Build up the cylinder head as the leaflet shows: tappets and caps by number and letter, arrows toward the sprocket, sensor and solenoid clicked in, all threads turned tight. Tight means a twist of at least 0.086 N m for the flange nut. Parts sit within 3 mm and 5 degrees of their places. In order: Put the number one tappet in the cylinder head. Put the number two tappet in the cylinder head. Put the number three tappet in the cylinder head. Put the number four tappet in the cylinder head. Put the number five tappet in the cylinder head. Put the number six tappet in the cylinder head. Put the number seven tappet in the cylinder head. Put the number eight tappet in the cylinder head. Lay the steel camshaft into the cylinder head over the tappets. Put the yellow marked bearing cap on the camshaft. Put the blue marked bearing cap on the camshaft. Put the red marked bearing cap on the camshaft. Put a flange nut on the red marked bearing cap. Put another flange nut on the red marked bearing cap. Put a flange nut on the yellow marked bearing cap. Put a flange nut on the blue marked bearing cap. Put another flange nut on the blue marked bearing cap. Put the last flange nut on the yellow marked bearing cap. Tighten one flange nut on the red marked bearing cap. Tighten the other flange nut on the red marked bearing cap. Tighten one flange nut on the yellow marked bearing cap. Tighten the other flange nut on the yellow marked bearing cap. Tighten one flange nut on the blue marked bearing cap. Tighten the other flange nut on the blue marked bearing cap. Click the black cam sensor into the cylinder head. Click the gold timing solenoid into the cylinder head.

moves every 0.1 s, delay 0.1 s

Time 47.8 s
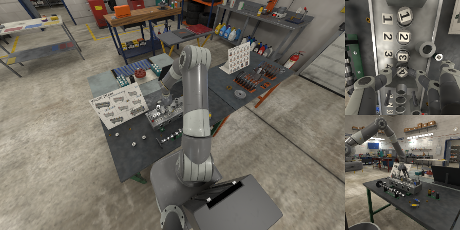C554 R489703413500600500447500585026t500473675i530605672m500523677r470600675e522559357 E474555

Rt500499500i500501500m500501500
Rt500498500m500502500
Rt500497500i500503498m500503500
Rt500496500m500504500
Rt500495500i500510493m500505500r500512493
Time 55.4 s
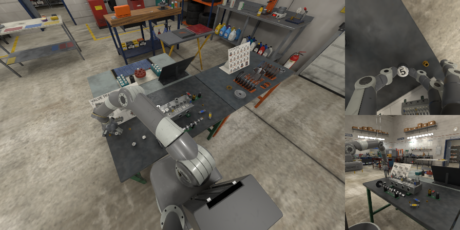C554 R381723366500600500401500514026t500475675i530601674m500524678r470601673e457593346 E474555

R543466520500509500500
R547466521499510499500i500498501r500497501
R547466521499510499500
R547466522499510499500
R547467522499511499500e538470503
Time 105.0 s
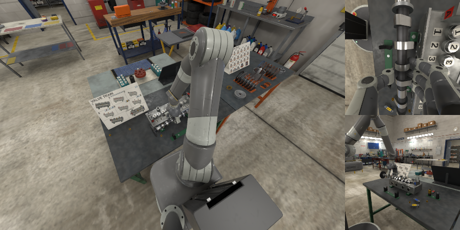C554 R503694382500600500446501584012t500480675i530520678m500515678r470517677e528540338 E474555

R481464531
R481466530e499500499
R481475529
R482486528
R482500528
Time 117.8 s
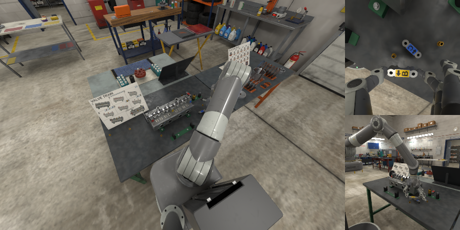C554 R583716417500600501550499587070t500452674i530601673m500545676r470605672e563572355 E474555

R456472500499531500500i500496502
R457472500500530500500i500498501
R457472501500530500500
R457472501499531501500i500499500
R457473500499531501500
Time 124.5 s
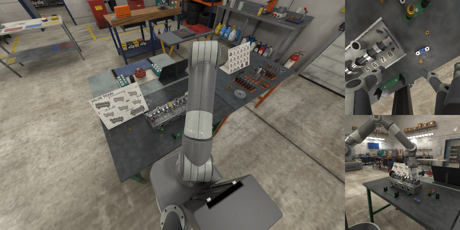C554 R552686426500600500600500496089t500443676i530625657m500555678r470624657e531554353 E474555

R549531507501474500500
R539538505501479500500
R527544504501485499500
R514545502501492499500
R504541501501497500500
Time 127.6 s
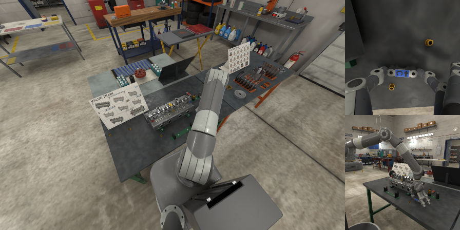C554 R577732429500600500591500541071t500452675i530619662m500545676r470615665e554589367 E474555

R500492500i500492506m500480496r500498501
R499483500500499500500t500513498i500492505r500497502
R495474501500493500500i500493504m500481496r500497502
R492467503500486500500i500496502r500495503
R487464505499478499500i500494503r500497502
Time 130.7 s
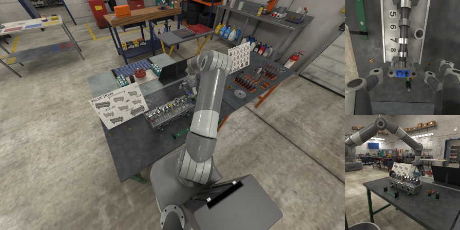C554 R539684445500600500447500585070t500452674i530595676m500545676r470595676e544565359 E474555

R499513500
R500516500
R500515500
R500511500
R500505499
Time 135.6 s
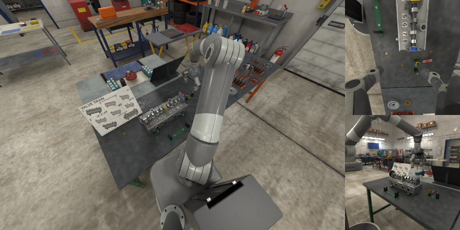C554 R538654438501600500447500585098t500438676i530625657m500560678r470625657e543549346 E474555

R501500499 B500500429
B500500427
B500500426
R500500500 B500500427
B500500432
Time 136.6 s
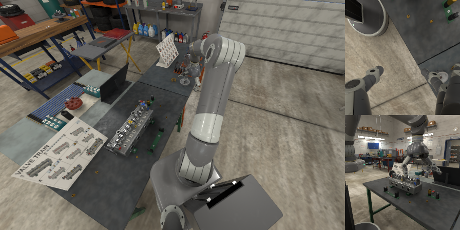C554 R539654438500600500447500585098t500438676i530625657m500560678r470625657e543549346 E474555

R498500500 B502500493
R498500500 B512500499
B527500501
B540500501
B548500500
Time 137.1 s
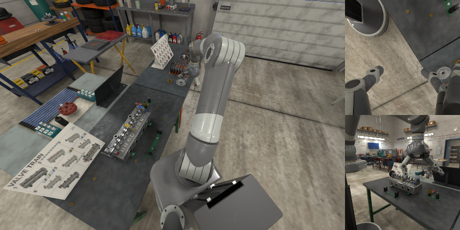C554 R538654439500600501447499585098t500438676i530625657m500560678r470625657e542549347 E474555

B550500500
B545500500
B535500500
B520500500
B506500504
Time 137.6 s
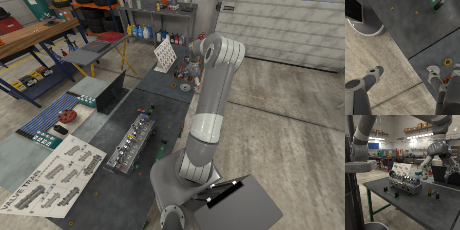C555 R538655438500600500447500585098t500438676i530625657m500560678r470625657e543549345 E474555

B500500514
B499500529
R497501501500499500500 B500500543
R496501500 B500500555
B500500563
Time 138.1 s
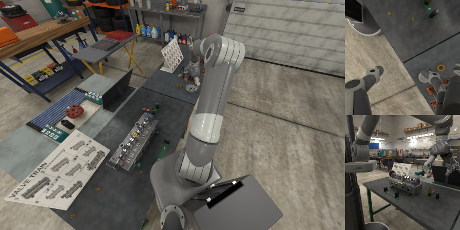C554 R538654438500600500446500584098t500438676i530625657m500560678r470625657e543549346 E474555

R499499499 B500500569
B500500571
B500500570
B500500565
B500500557
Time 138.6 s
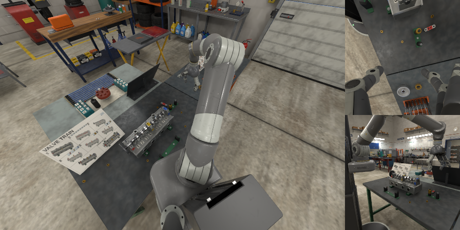C554 R537654438500600500446500584098t500438676i530625657m500560678r470625657e543549346 E474555

B500500547
R501500500 B500500535
R502500500 B500500520
hold
R503500500
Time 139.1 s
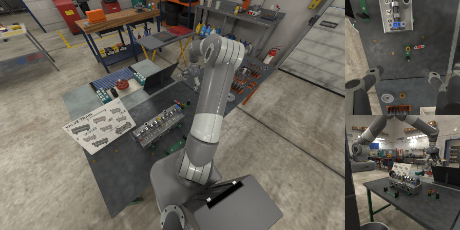C554 R538654438501600500446500584098t500438676i530625657m500560678r470625657e543549346 E474555

hold
hold
hold
R499500501500501500500
R498502502500504500500t500504500m500496500
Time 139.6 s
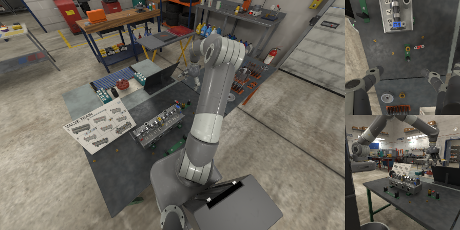C554 R538654438500600500446500584098t500438676i530625657m500560678r470625657e543549346 E474555

R495512505500509500500t500512500m500488500
R491524508500514500500m500488500
R487537512500520500500m500488496
R484545515500524500500t500505500m500488489
R482550516501527500500t500508493m500487483
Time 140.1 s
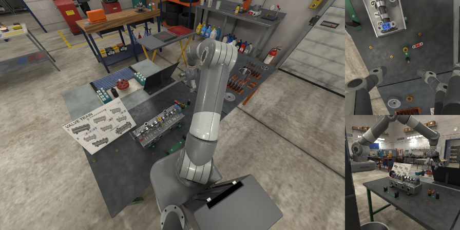C554 R534664442500600500466500594076t500448676i530625657m500548677r470625657e540555352 E474555

R482551516501528500500t500511487m500489486
R482552516501528500500t500512483m500490492
R482552517501528500500t500511487m500497498
R481552517501529500500t500508492m500495500
R482551517501529500500t500505497m500497500
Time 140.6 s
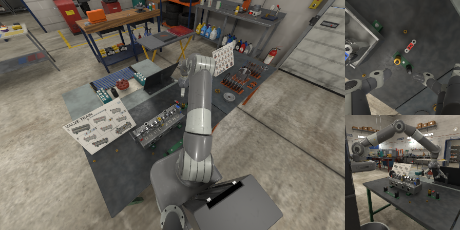C554 R524693451500600499519501598044t500463661i530625657m500530660r470625657e531574366 E474555

R483547516502526500500t500504499
R485543514502523500500t500499503m500498499
R489536511502518500500t500496505i500498502m500494497r500498502
R492529508501513500500t500498501i500499500m500499500r500499500e495529505
R496521505501508500500t500504498e499521503
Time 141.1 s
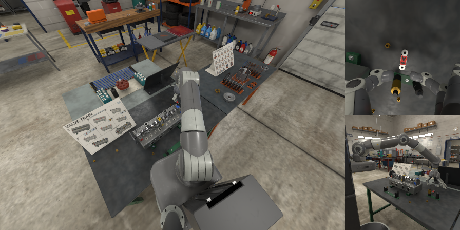C554 R516718458500600499561501579036t500467659i530625657m500526659r470625657e522598374 E474555

R499514502t500505498i500502498m500503502r500502498
R500506501i500503497r500503497
R500502501501500500500i500503497m500501500r500503497
Ri500505496r500505496
Ri500503497r500503497
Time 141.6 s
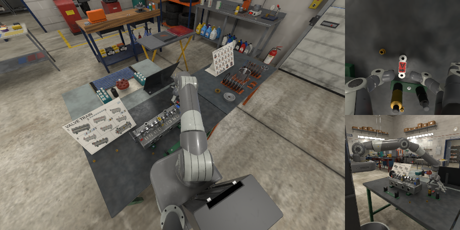C554 R515724460500600500567500574034t500470658i530620661m500527660r470620661e522604375 E474555

hold
Ri500505496r500505496
Ri500505496r500505496
hold
hold
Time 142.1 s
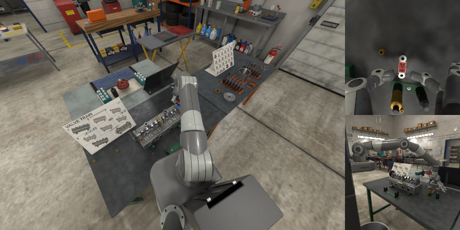C554 R515724460500600500567500574034t500470658i530622660m500527660r470622659e522604375 E474555

R499499500
hold
hold
hold
R500507499500501500500
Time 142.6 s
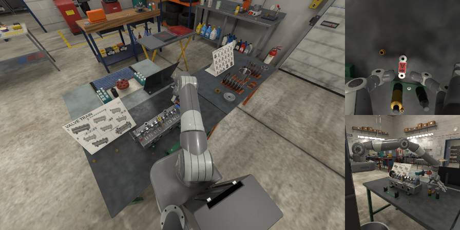C554 R515724460500600500567500574034t500470658i530625657m500527660r470625657e521604375 E474555

R500515499
R500520500
R500521500
R500518500
R500513500
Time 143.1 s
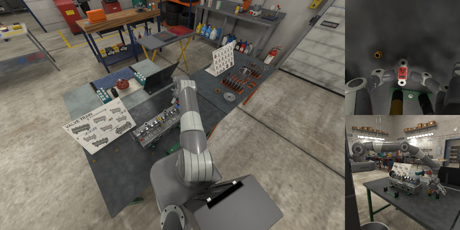C554 R515733459500600500568500574034t500470658i530625657m500527660r470625657e521611376 E474555

R500507500
R500502500
hold
Rt500504500m500496500
Rt500505500m500495500
Rm500495500
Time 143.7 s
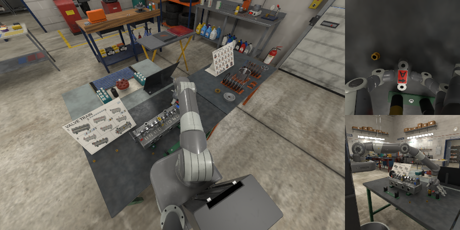C554 R515736460500600500567500574031t500472658i530625657m500526660r470625657e521614376 E474555

Rt500504500m500495500
Rm500495500
Rt500503500m500495500
Rt500504499m500495500
Rt500501499m500499500
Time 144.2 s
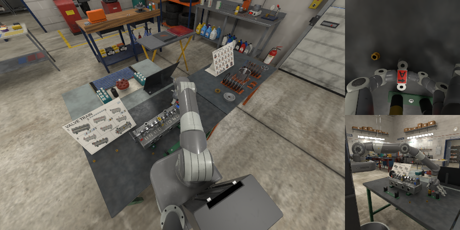C554 R515736460500600500567500574019t500477659i530625657m500519660r470625657e521614376 E474555

Rt500501498i500499501m500496498r500499501
Rt500504497i500495504m500492495r500495504
Rt500506496i500493506m500488493r500493506
Rt500506497i500493506m500490495r500493506
Rt500507497i500492506m500489495r500492506
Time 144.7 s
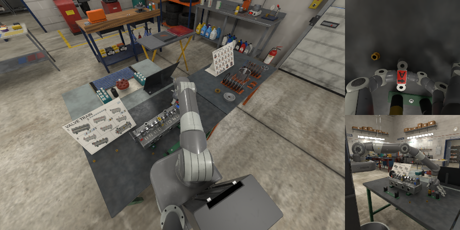C554 R515736460500600500567500574016t500478657i530620661m500517659r470620661e521614376 E474555

Ri500492506r500492506
Ri500492506r500492506
R500499500i500492505r500492505
R499497499i500492505r500492505
R499494499
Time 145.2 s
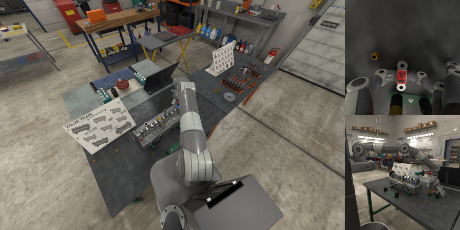C554 R515735460500600501567499574016t500478657i530610669m500517659r470610669e521614376 E474555

R495492498i500493504r500492504
R489490497i500493504r500493504
R479490494r500493503
R470491491i500495502r500494503
R464492489
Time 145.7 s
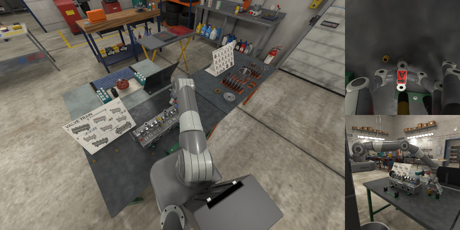C554 R508731458500600500567500574016t500478657i530600674m500517659r470599674e518608376 E474555

R462492489i500497501r500496502
R462492489i500497501
R462492489
R465493489
R469497491
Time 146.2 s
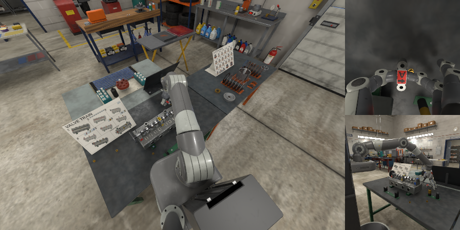C554 R487726452500600500568500574016t500478657i530595676m500517659r470595676e507601373 E474555

R479508494
R489518497
R496520499
R499515500
R499510499
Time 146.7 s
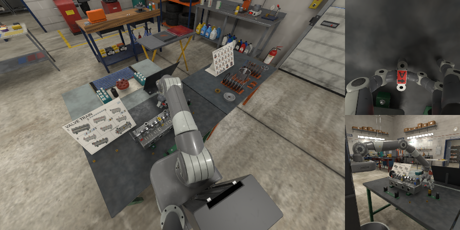C554 R479733449500600500567500574016t500478657i530595676m500517659r470595677e501605372 E474555

R499508499t500505498m500492496
R500508499t500502500m500497499
R501507499t500499500m500501500
Rt500498500m500502500r500499501
Rt500496499m500503499
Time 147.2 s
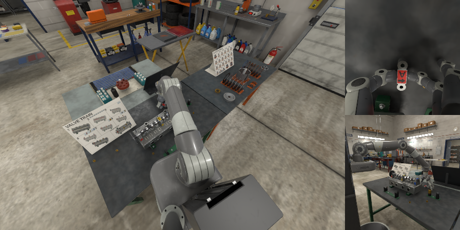C554 R478734450502600502568497573018t500477658i530596675m500518660r470596676e499606373 E474555

Rt500495500m500504499
Rt500493500i500514493m500508500r500512493
Rt500496501i500523487r500515491
Ri500519488r500527482
R502502500498500502500i500518486r500520485
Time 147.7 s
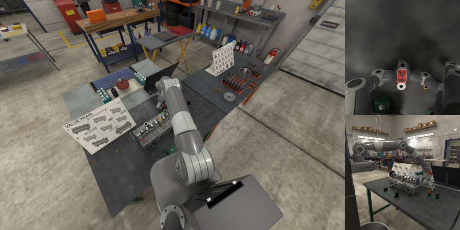C554 R478735449502600501568498574032t500471658i530613667m500526660r470608669e499606372 E474555

Ri500506495r500519484
R499499499i500504496r500505495
Ri500505496r500503497
R499497500r500498501
R500493500
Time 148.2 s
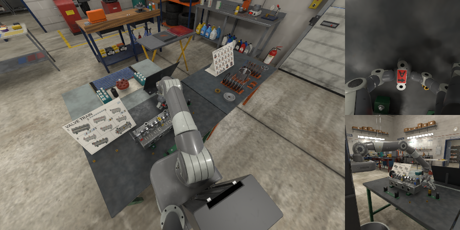C554 R479735449500600500568500574034t500470658i530622659m500527660r470626656e501607373 E474555

R500487500r500499501e506489500
R500484500e504488500
R501486500
R500491500
R500496500
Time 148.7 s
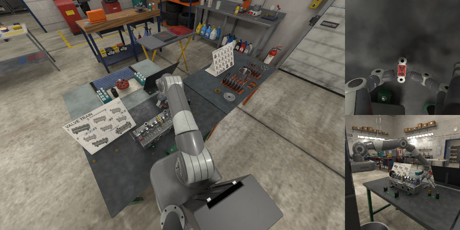C554 R478729449500600500568500574034t500470658i530625657m500527660r470625657e502602373 E474555

R501498500
hold
hold
R500498500500497500500
R500495500500493500500t500496499m500504500
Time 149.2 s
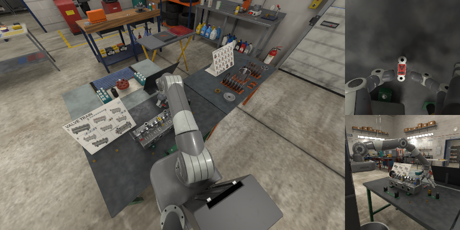C554 R479728449500600500567500574034t500470658i530625657m500527660r470625657e502601372 E474555

R500494500500486500500t500491504m500513508
R500495500500479500500t500486513m500520518
R500496500500474500500t500477517m500520515
R499495500500471500500t500481513m500513508
R500495500499471500500m500509503
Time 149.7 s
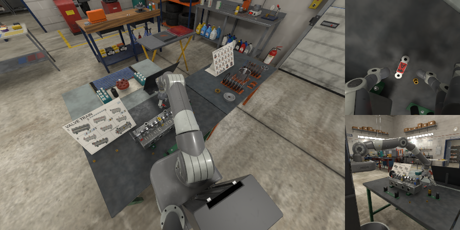C554 R479725449500600500536500593073t500452672i530625657m500549676r470625657e504599372 E474555

R500495500499471500500
R500495500500471500500
R500495500500471500500t500500499
R500495500500472500500
R500496500500472500500t500499500
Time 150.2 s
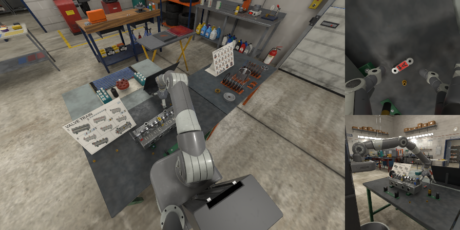C554 R479722449500600500479500598089t500443676i530625657m500556678r470625657e507598373 E474555

R500495500500471500500
R500495499500472500500
R500496500500476500500
R499497500499480500500
R500499500499487500500
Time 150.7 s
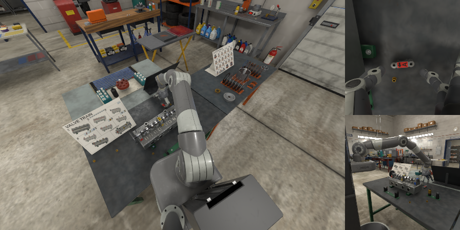C554 R478720449500600500434500575089t500443676i530625657m500556678r470625657e511596373 E474555

R500501500500493500500
hold
R500501500
hold
hold
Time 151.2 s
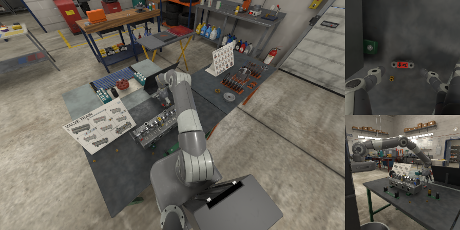C554 R478720449500600500427500568089t500443676i530625657m500556678r470625657e511597373 E474555

hold
R499507500
R499514500
R499519499
R499520500
R499517500e501513501
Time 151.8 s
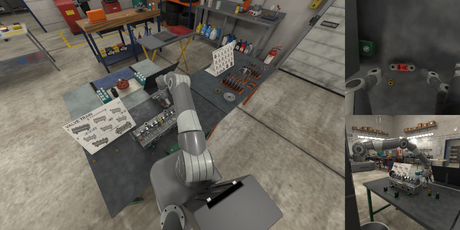C554 R478726449500600500427500568089t500443676i530625657m500556678r470625657e510601374 E474555

R500512500e503511502
R500506500501501500500
hold
R500500500500500500500
Rt500504500m500496500
